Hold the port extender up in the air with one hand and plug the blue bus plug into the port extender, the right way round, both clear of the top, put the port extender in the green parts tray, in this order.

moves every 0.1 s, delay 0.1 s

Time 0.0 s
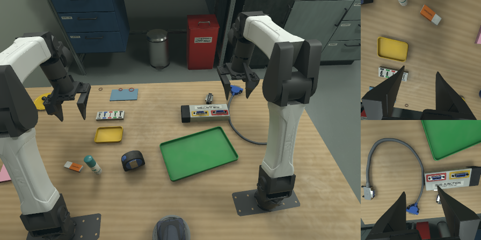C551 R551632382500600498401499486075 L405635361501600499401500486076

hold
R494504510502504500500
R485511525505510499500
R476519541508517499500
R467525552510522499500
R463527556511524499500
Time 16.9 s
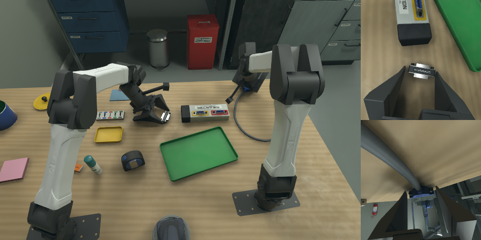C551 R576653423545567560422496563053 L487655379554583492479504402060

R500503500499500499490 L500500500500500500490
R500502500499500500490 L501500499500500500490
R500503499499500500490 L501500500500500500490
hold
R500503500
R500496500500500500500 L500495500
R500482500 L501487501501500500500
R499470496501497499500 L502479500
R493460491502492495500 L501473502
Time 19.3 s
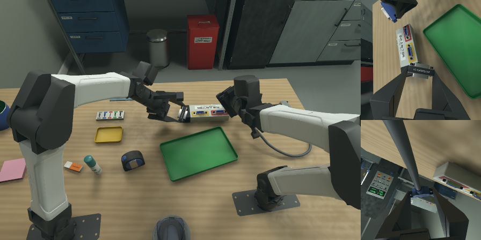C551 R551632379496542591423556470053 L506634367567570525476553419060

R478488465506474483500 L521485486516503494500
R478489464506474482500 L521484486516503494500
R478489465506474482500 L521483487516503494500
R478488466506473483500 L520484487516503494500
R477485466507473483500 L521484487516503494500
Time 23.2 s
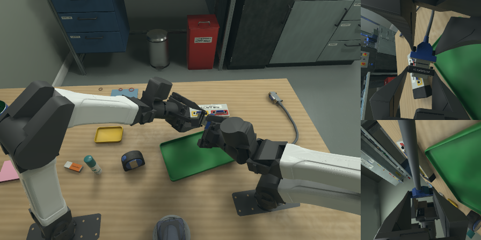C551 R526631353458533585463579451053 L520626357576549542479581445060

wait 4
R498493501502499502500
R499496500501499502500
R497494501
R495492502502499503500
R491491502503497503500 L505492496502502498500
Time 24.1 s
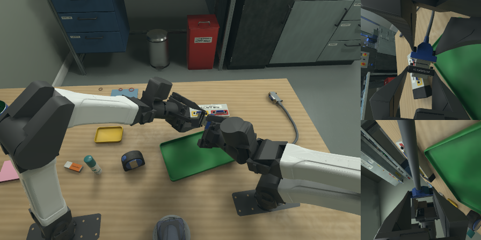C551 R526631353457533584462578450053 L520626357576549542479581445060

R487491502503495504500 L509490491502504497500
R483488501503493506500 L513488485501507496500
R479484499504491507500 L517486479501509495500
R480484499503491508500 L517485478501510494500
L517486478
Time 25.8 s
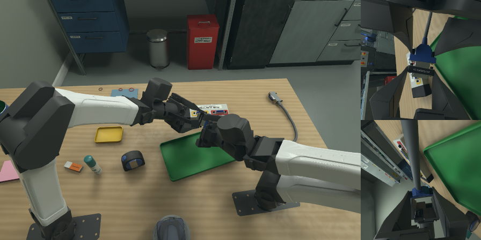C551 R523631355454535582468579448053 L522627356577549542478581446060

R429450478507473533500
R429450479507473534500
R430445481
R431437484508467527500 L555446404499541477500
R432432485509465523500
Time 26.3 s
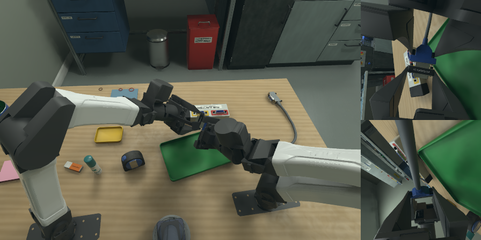C551 R522633354455533583463578449053 L522628356575551542476580446060

R433433485
R433436484509468526500
R431439482509469528500
R431441482509470528500 L553447405
R434443483508471527500 L551449410501540479500
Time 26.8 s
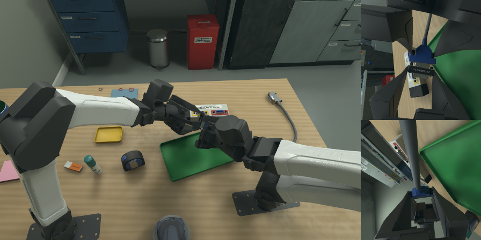C551 R523632354454535582466578447053 L522628355575551542477580445060

R439447485508474525500 L548452418501537480500
R449454489507479522500 L541457433501530483500
R461461494506484518500 L533463451502523486500
R474468497506490514500 L522470467502516489500
R487475501505496510500 L512476484502509491500
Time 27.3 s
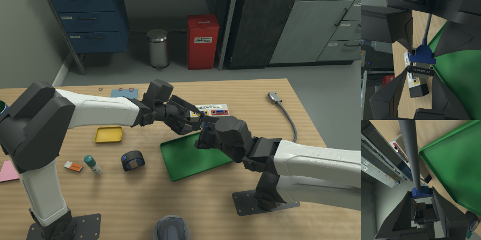C551 R523633353455536582466578447053 L521628356575551542476580445060

R500484503505503504500 L500484500502502495500
R511492505504508499500 L489492514502496498500
R513493506504509498500 L487494518503495499500
R512493506504508498500 L489494517
R505491506504504500500 L497491508502498497500
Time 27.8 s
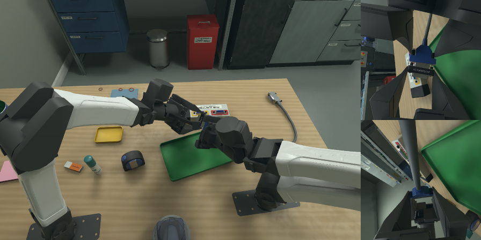C551 R525632353458536583464578449053 L519628357574551544477581445060

R499491505504501502500 L503489500501501496500
R497491504504500503500 L503490499
L503491499500502497500
hold
hold
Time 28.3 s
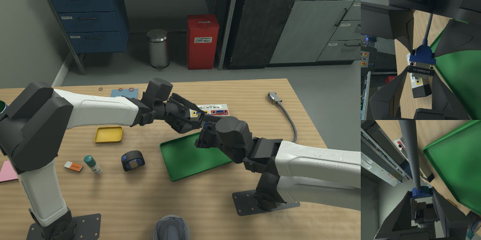C551 R524631354458534584464579450053 L520627357575550543478581446060

R482485500504494510500 L519484478500509493500
R466478496505488517500 L533476458500518489500
R452470492505482522500 L542469441499525486500
R440462487505477525500 L549462424499533483500
R431455481506472527500 L555455409499539481500
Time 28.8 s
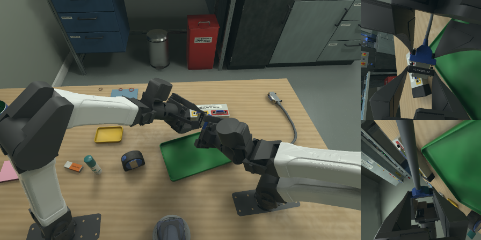C551 R523632354456531584461578451053 L521627356576549542477581446060

R425450477506468530500 L559450397498543479500
R425448476506467531500 L559447395498544478500
R426445477
R427438479508466528500
R428433480 L558441398
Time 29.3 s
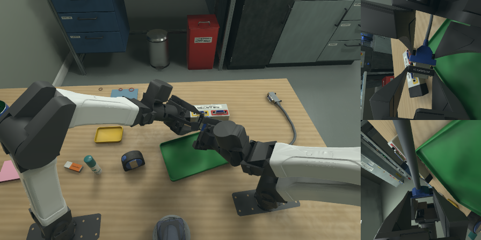C551 R521634353455530584460577451053 L522629355576551541475580445060

R428431481509464526500
R428429482509463525500 L558441398
R428432481509464526500
R427436480509465527500 L556442399
R429440481509467527500 L554444404501543478500
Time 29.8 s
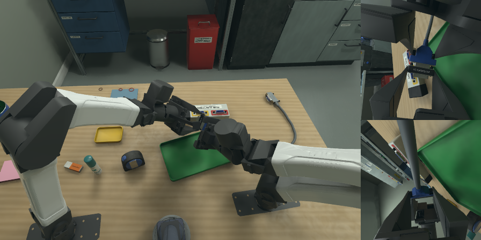C551 R522633354455533583462577449053 L522629355575551541477580444060

R434443484508470525500 L551447412502539479500
R446451488507476522500 L543454429502533482500
R459459492507482518500 L535461449503525485500
R473465496506489514500 L525468467503518488500
R486472500506496509500 L513474486503510491500
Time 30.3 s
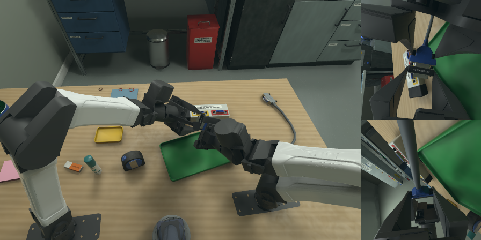C551 R523633353456533583461577449053 L521629356575552542477579444060

R500480503506503504500 L500481503504502495500
R511487505505509499500 L489488518504496498500
R513490506504510497500 L487492522503494499500
R513491507
R504491506505503500500 L495493510502498498500
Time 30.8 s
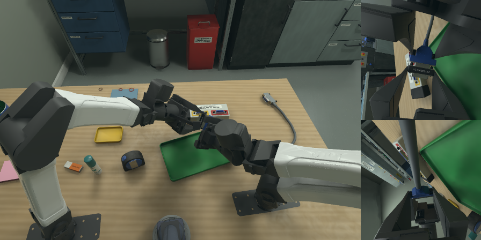C551 R525632353461533586460577451053 L520627357575550544477581446060

R497490505505499503500 L502492501501501496500
R495491504504498503500 L502493500
L502493499500501497500
L502494499
hold
L502494499500501497516
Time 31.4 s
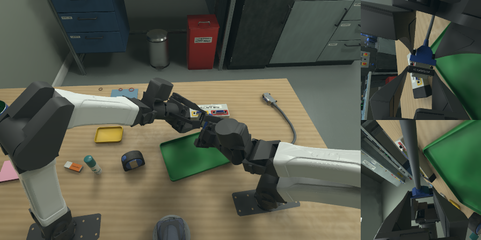C551 R525632354460531586460578453053 L520627358575549544478582446060

hold
hold
hold
L500496499
L492495499500501499500
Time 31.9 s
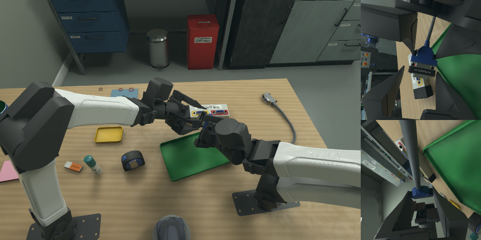C551 R525632354460531586460578453053 L520626358576548544479582447076

L482494500500500501500
L470492501
R496493502501500503500 L462490501
R493495498495499504500 L455489501
R490498493488499505500 L451489502
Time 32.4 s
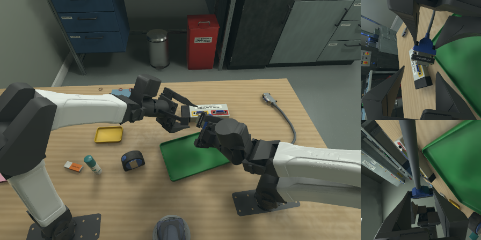C551 R524633353459534585460577450053 L508623358576549544478582447076

R488499488481500507500 L448489503
R487502485476501508500 L447489504
R486504482473502509500 L454491503
R487506482472502509500 L465493502
R487507481472501509500 L480496500
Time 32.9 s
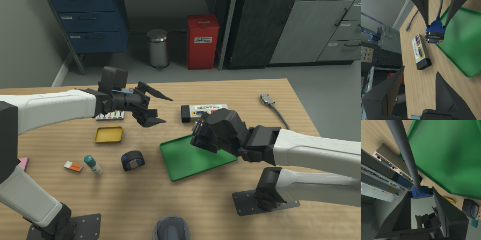C551 R519637346454558568453548427053 L488618360576549544478582447076

R487508481472501509500
R485510481472501509500
R485513482473501509500 L498500499
R487517486479501507500
R491520491486501505500
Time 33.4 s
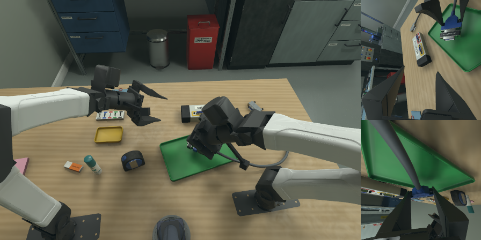C551 R514644337447575540449509415053 L486618361576549544478582447076

R494520497493501503500
R497521500
R497518501
R497512502
R498507502
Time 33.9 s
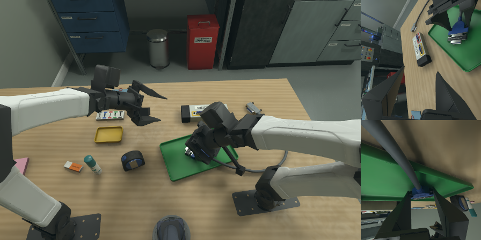C551 R512652337445575536448503415053 L486618361576549544478582447076

hold
hold
hold
R501505498499500499522
R500503499
R500502499
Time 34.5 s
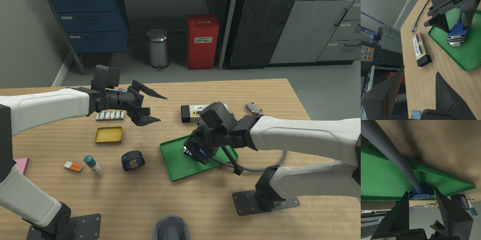C551 R512652337445575536448503415075 L486618361576549544478582447076

R498497500500500500500
R498487502502499502500
R498475504503499503500
R501466502503498504500
R504462499
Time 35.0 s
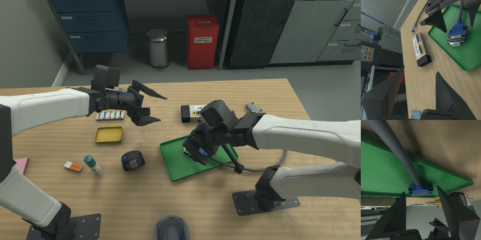C551 R511648338443574537448504414075 L486618361576549544478582447076

R508459495
R511455492500500500500
R513450490
R515449490
R514456491
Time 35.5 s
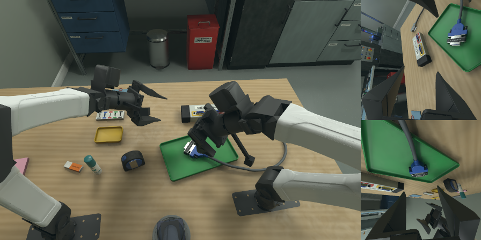C551 R515627335442572538449504414075 L486618361576549544478582447076

R510466492
R506480495
hold
hold
hold
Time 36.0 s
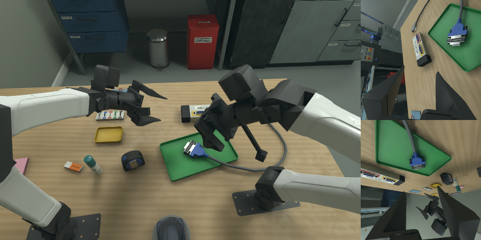C551 R518619333442573537449504414075 L486618361576549544478582447076

hold
hold
hold
hold
hold
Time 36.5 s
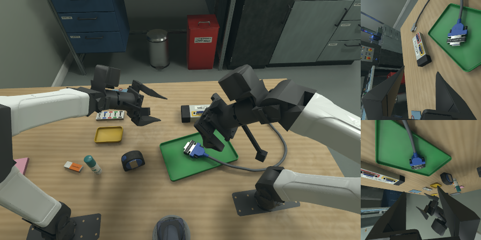C551 R518619333442573537449504414075 L486618361576549544478582447076

hold
hold
hold
hold
hold
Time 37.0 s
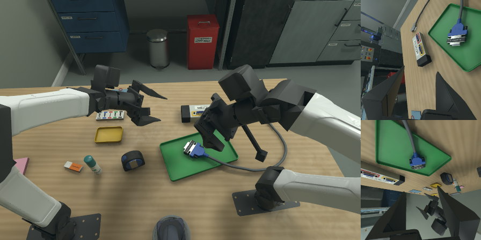C551 R518619333442573537449504414075 L486618361576549544478582447076

done
